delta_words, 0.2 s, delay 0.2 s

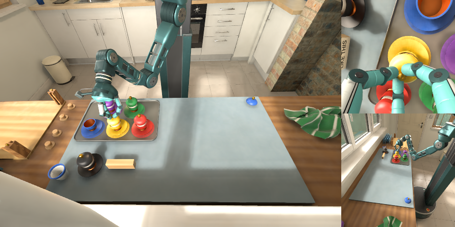R -285 506 439, -5 97 -24, 19 24 95, 9, tips 0 -9 149, 13 8 152, -12 7 151. Base. Camera 628, -3 75 66, 100 4 0

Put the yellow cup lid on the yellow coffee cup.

R down 3 tipaway 0 open 9t500488504i504502500m495503501 B500500500
